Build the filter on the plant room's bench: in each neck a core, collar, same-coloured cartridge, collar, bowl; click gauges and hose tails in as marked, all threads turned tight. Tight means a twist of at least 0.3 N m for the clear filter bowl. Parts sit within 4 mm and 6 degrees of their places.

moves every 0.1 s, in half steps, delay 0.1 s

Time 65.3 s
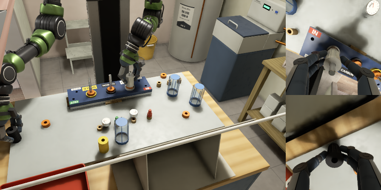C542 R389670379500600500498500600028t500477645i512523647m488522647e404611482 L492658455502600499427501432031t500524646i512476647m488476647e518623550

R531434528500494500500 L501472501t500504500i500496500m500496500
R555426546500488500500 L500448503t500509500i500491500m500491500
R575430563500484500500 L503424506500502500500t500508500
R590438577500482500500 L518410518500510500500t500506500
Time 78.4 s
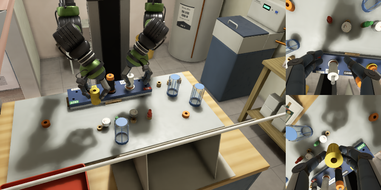C542 R461642410500600499404500527028t500477645i512522646m488521647e422617494 L503649437501600500407501462052t500535646i512466646m488466646e519618527

R463466623503486500500 L617544464499468499500
R464468619501486501500 L617544464499470499500
R468474606501488501500 L619546465500470500500
R474482589503490500500 L617544464500470500500
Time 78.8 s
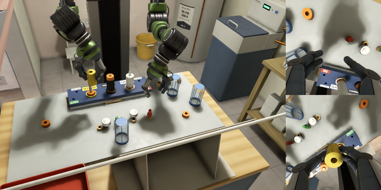C542 R455636431500600499402500520028t500477645i512522646m488521647e417621509 L524657431501600500416501445052t500535646i512466646m488466646e524617524

R482494564501492499500 L616544465500472500500
R488504541 L612542464499474499500
L599538468499478499500
R497502509501498501500 L582530474499482499500
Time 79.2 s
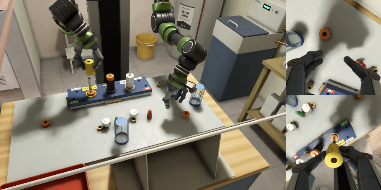C542 R451635443501600499401501515028t500477645i512522646m488521647e414623519 L544665424500600501427500432052t500535646i512466646m488466646e531615518

L558520484499486499500
L537512491
L517506497
hold
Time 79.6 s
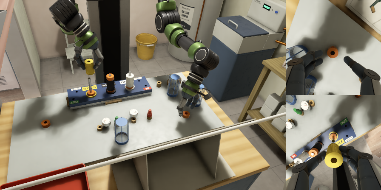C542 R451635444500600500401500514028t500477645i512522646m488521647e414623519 L556670421500600501434500425052t500535646i512466646m488466646e535612514

L501498501
hold
hold
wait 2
L499498501499498501500
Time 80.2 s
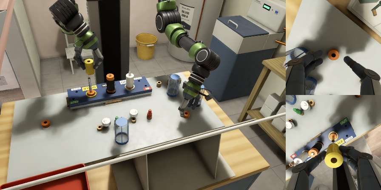C542 R451635444500600500401500514028t500477645i512522646m488521647e414623519 L557670420500600500434501425052t500535646i512466646m488466646e536612514

hold
R499500501
L499498501500500500500
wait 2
R496502493497500500500 L499510501t500496500i500504500m500504500
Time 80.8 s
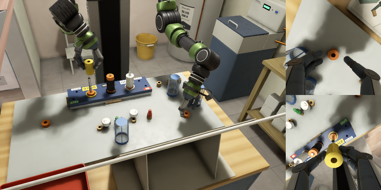C542 R451635444500600500401500514028t500477645i512522646m488521647e414623519 L557670420500600500434500425052t500535646i512466646m488466646e536612514

R496506484 L499520501t500495500i500505500m500505500
R494508477496500501500 L499524501t500495500i500505500
R496510476 L500522500t500495500i500505500m500505500
R496512482 Lt500495500i500505500m500505500
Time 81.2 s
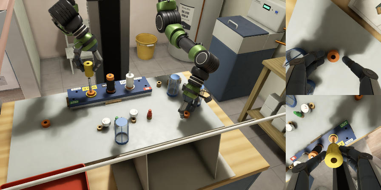C542 R450636441500600499401500514028t500477645i512522646m488521647e414623518 L556673420500600500434500425043t500531646i512470647m488470646e536612514

R497512492 L499506501t500495500i500505500m500505500
R499512499 Lt500495500i500505500m500505500
R500514503 Lt500495500i500505500m500505500
R500522503 Lt500495500i500505500m500505500
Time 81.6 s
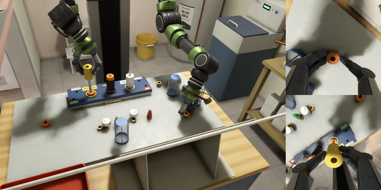C542 R450639439499600498401499514028t500477645i512522646m488521647e414622517 L556675420500600500434500425031t500525646i512476647m488476646e536611513

R500532503 Lt500495500i500505500m500505500
R499552501 Lt500497500i500505500m500505500
R500568503 Lt500498499i500501499m500501499
R500576503 Lt500495498i500503499m500503499
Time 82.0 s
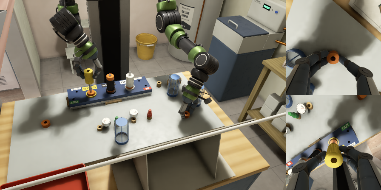C542 R450645439499600498401499514028t500477645i512522646m488521647e414623520 L556675420500600500434500425025t500522646i512480647m488480647e536611513

R500572503 Lt500491497i500505498m500505498
R500556503 Lt500491497i500507498m500506498
R497538503 Lm500507498
R499518501
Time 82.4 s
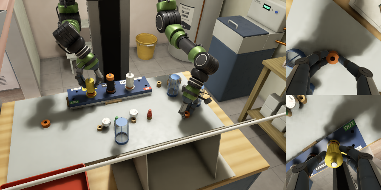C542 R450657439499600498401499514028t500477645i512522646m488521647e413623524 L556675420500600500434500425023t500520645i512479647m488480646e536611513

hold
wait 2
Rt500504499i500497499m500497499 L500496503
R500498503t500501500i500499500m500499500 L500492503
R500496503t500499500i500501500m500502500 L500484503
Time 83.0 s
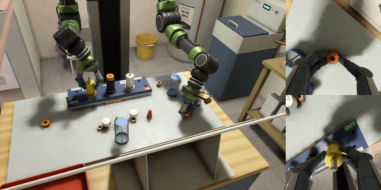C542 R450659439499600498401500514028t500476645i512522646m488521647e413623525 L556675420500600500434500425023t500520645i512479647m488480646e536611513

R500494503t500497500i500503500m500503500 L496472504500502500500
R499486501t500496500i500504500m500504500 L482454513500504500500
R499472501t500492500i500509500m500509500 L463438523500506500500
R499446501t500492500i500510500m500510500 L439430539500512500500
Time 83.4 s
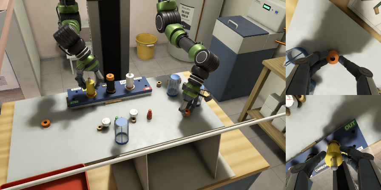C542 R450658439499600498401499514034t500473645i512525647m488524647e413623525 L556671420500600500434500425023t500520645i512479647m488480646e535612514

R493428499500502500500 L418432551501516499500
R474436478500510500500t500496500 L404438560501520499500
R450464454500520500500 L397446564500520500500
R430502431501528499500 L394450564501522501500
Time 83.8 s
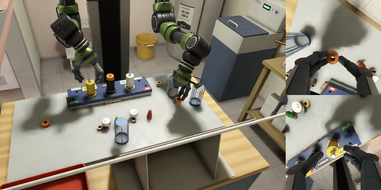C542 R448647437499600498401500517052t500465645i512534647m488534647e414623519 L541658429501600500427500432023t500520645i512479646m488480646e528617524

R419528420501532499500 L393454566501524501500
R413544414500532500500 L393454566501526501500
R412548416500532500500 L394456567501528501500
R412548416500530500500 L394456567501528501500
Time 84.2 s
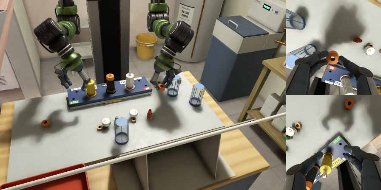C542 R436650425500600499405500533053t500464645i512534647m488534647e413622513 L525651439501600500419500442023t500520645i512479646m488480646e524620531

R415548416500528500500 L394456567501530501500
R416550417500526500500 L396456566501530501500
R420552421500524500500 L401458563501530501500
R432552433499520501500 L411466556501528501500
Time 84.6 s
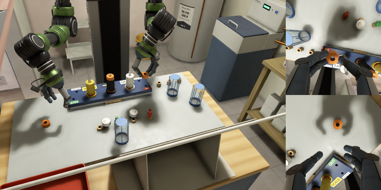C542 R420660408501600500413500550053t500464645i512534647m488534647e410619501 L505642451501600500409501459023t500520645i512479646m488480646e519621538

R447548448499516501500 L425474547501524501500
R467540468 L449488534501518501500
R482528485 L468498524
R494516497 L485504513500506500500
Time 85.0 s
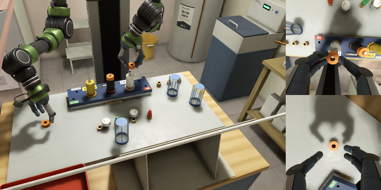C542 R411668400500600501418500557053t500464645i512534647m488534647e408618495 L493639458501600500404501471023t500520645i512479646m488480646e517622540

hold
hold
R501498501 L501500501500500503500
hold
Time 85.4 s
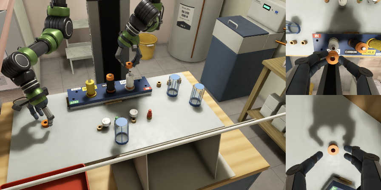C542 R410670399500600500418500557053t500464645i512534647m488534647e408618495 L491639459501600500404501473023t500520645i512479646m488480646e517622541

hold
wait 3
R503498503
hold
hold
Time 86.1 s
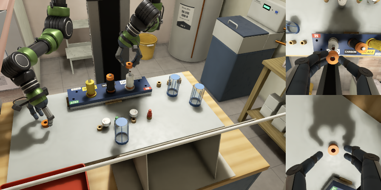C542 R410670399500600500418500557053t500464645i512534647m488534647e408618495 L491639459500600500404500473023t500520645i512479646m488480646e517622541

R501496501
hold
hold
R501508501500502500500t500505500i500495500m500495500 L503500494500500497500
R501520501 L506504486499500496500
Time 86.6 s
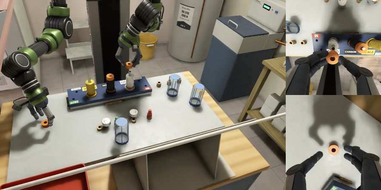C542 R411670399500600500418500557053t500464645i512534647m488534647e408618495 L491639459500600500404500473023t500520645i512479646m488480646e517622541

R501524501i500495500m500495500 L506508480500500494500
R501522501t500504500i500495500m500495500 L507510482499500496500
Rt500504500i500495500m500495500 L504512487
R500506503t500504500i500495500m500495500 L503512494
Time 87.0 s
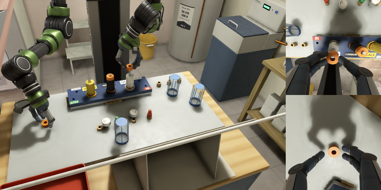C542 R411674399500600500419500558042t500469645i512529647m488529647e408618495 L492641456502600500404502473023t500520645i512479646m488480646e517621538

Rt500504500i500495500m500495500 L501512501
Rt500504500i500495500m500495500 L501514504
Rt500504500i500495500m500495500 L500520503
Rt500504500i500495500m500495500 L501526501
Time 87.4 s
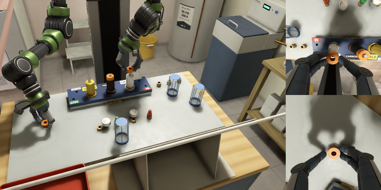C542 R411675399500600500419500558030t500475645i512522647m488522647e408618495 L492643455503600500404503473023t500520645i512479646m488480646e517621539

Rt500504500i500495500m500495500 L501526501
Rt500499500i500499500m500498500 L501522501
Rt500503499i500498499m500498499 L501514501
Rt500507498i500495498m500496498 Lt500493499i500508498m500507498
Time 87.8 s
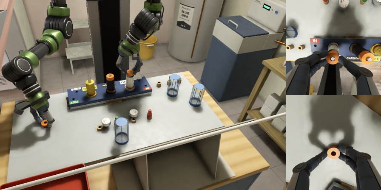C542 R411675399500600500419500558026t500476646i512520647m488519647e408618495 L492647455503600500404503473023t500520645i512479646m488480646e517622540

Rt500510497i500494498m500494498
Ri500494498m500494498
Ri500493498m500493498
L501500504t500494498i500505498m500505498
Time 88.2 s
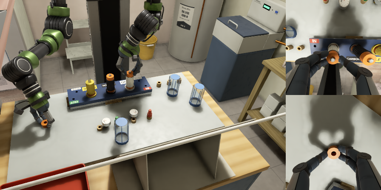C542 R411675399500600500419500558024t500478645i512519647m488519647e408618495 L492648455503600500404503473023t500520646i512480646m488480646e517622540

R501496501 L501498504t500498499i500502499m500502499
R501492501 Lt500501500i500499500m500499500
R501482501 L500496503t500502500i500498500m500498500
R501470504 L500494503t500503500i500497500m500496500
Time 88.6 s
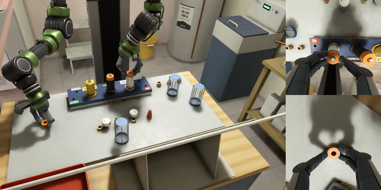C542 R411674399500600500419500558024t500478645i512519647m488519647e408618495 L492648455503600500404503473026t500522646i512479646m488479646e517622541

R509450511500498500500 L501484501t500504500i500496500m500495500
R517430523500496500500 L507474501500498500500t500512500i500488500m500488500
R534416539500492500500 L531464503500490500500t500519499i500481500m500481500
R550412555500488500500 L562462505500478500500t500519499i500481500m500482500
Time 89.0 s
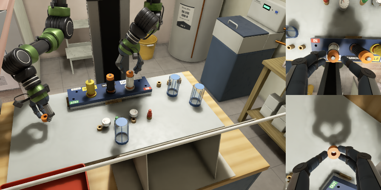C542 R412665401500600500418500557024t500478645i512519647m488519647e409618496 L493645455503600500404503473042t500530646i512471647m488471646e517622540

R564418572500484500500 L599476508500468500500
R573426580500480500500 L623494509500458503500t500506500m500494500
R577438587501476499500 L636512508500454503500
R581446589501474499500 L637518506499452501500
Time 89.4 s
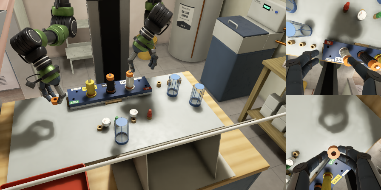C542 R423652413500600499413500549024t500478645i512519647m488519647e411620503 L509642456501600500411501454073t500546645i512456647m488456646e519622542

R583452590501472499500 L636522508500454500500
R584456591501472499500 L630522508499454499500
R581458591501470499500 L617520506499460499500
R578462589500470500500 L598518506499466499500
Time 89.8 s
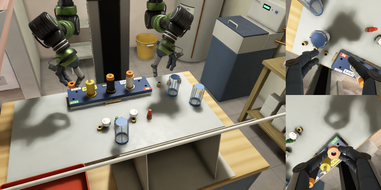C542 R437643428500600499406501534024t500478645i512519647m488519647e413622512 L532645457500600500427500432074t500546645i512455647m488455647e522622545

R568468579500472500500 L571512505500476500500
R557476565501476499500 L547506504499484499500
R540490545501484499500 L524502501
R524500530503490500500 L510502501499496499500
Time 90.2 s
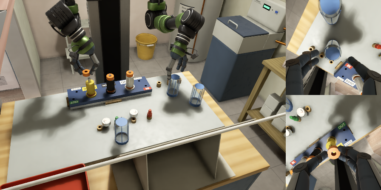C542 R449638441500600499402500518024t500478645i512519647m488519647e414623519 L545648457500600500438500422074t500546645i512455647m488455647e523622545

L501500501
R504502507
hold
hold
hold
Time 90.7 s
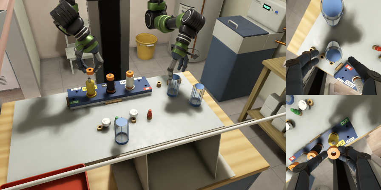C542 R451639443500600500401500515024t500478645i512519647m488519647e414623520 L545648457500600499438500421074t500546645i512455647m488455647e523622546

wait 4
R497500500
hold
hold
hold
R497502494497498500500 L499518501t500496500i500504500m500504500
R494506486 L496536501501500501500t500495500i500505500m500505500
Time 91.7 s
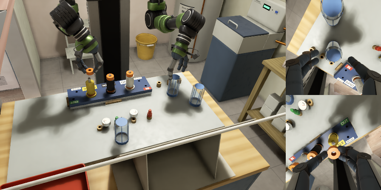C542 R451639443500600500401500515024t500478645i512519647m488519647e414623520 L545648457500600499438500421074t500546645i512455647m488455647e523622546

R494510480496500501500 L496546501t500495500i500505500m500505500
R494512483497500503500 L499540501t500495500i500505500m500505500
R497512489 L499524501t500495500i500505500m500505500
R499512496 L500510503t500495500i500505500m500505500
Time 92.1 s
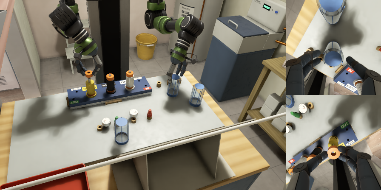C542 R450640440499600499401500515024t500478645i512519647m488519647e414623519 L545654457500600500438500421063t500541645i512460647m488461647e522622547

R500512500 Lt500495500i500505500m500505500
R499514501 Lt500495500i500505500m500505500
R500520503 Lt500495500i500505500m500505500
R500526503 Lt500499500i500505500m500505500
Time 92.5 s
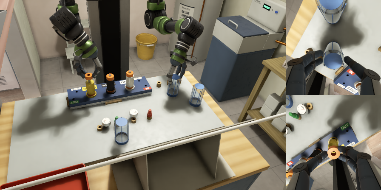C542 R450643439499600498401499514024t500478645i512519647m488519647e414623519 L545656457500600500438500421052t500535646i512466647m488466647e522622548

R500528503 Lt500498500i500501500m500501500
R500524503 Lt500494499i500503499m500503499
L499500501t500490498i500505499m500505499
Lt500490498i500506499m500506499
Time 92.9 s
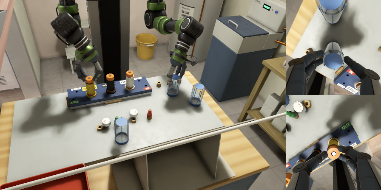C542 R450647439499600498401499514024t500478645i512519647m488519647e414623521 L545656457500600500438500421050t500534646i512467647m488468647e522622548

R499500501 Li500508499m500507499
R499500501 Lm500508499
hold
Rt500506498i500494498m500495498 Lt500489498i500509499m500509499
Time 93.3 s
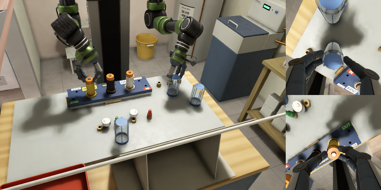C542 R450648439499600498401499515024t500478645i512519647m488519646e414623521 L545656457500600500438500421048t500533645i512468647m488468647e522622548

Rt500502500i500498500m500498500 L499496501t500484496i500513497m500513497
R500498503t500499500i500501500m500501500 L499494501t500483496
R500496503t500498500i500502500m500502500 L499484501i500514497m500514497
R500494503t500497500i500504500m500504500 L499468501
R499486501t500496500i500504500m500504500 L492442500
